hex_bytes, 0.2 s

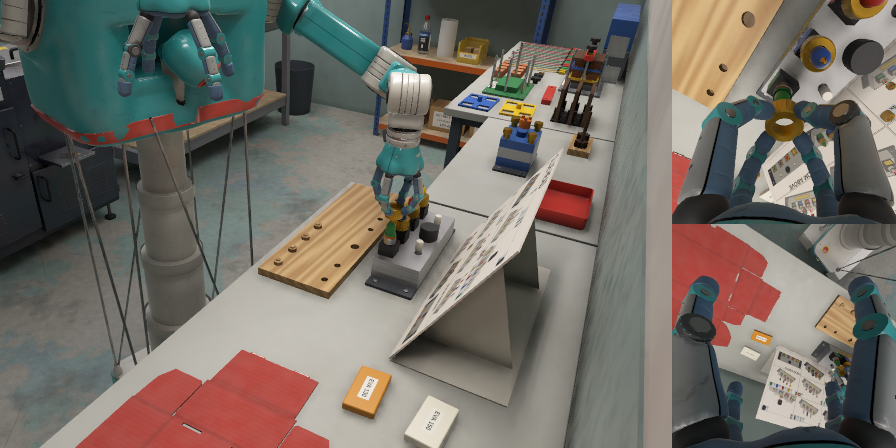R -181 193 676, 0 100 0, 68 0 73, 126, tips 0 -73 123, 72 0 123, 0 72 123, -72 0 123. L 138 479 908, 0 100 0, 57 0 82, 28, tips 0 21 123, 20 0 123, 0 -20 123, -21 0 122. Base. Camera 1434, 3 50 87, 100 -6 0

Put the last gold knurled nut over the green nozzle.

8008008008008008000008008008008008008008008008008008008008057F3853800800800E69800800800800800800800800800800800800800800800
